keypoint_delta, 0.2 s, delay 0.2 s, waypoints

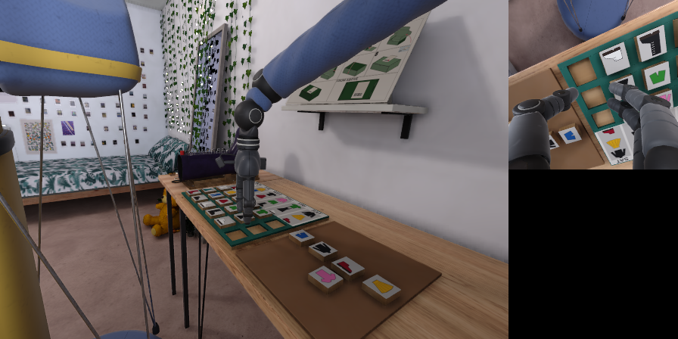R -13 268 616, 0 100 1, -11 -1 99, 52, tips 0 -38 176, 15 37 178, -15 37 178. Camera 1083, 1 23 97, 100 -4 0

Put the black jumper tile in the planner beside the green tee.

R569500460478500497526500503t500500500i500500499m500500500
